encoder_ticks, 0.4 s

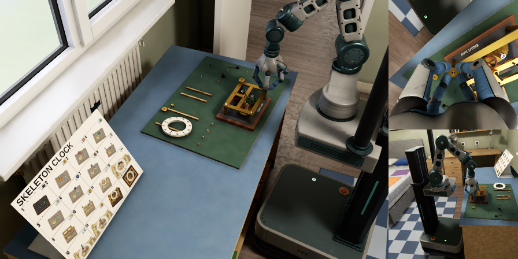R joints 81 -103 11 129 1 39 6, 376 -57 106, 0 0 -100, 97 25 0, 19, tips 0 -19 157, 19 0 157, 0 19 157, -19 0 157. Torso joints 524. Base. Camera -12 1253 1139, 35 -62 -70, -87 -49 0
2973,879,2168,3520,2054,2497,2121,19,0,-19,157,19,0,157,0,19,157,-19,0,157,524,0,0,2048

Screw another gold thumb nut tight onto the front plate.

2991,869,2178,3507,2050,2502,2700,4,0,-12,154,7,1,151,0,9,152,-7,1,150,523,0,0,2048
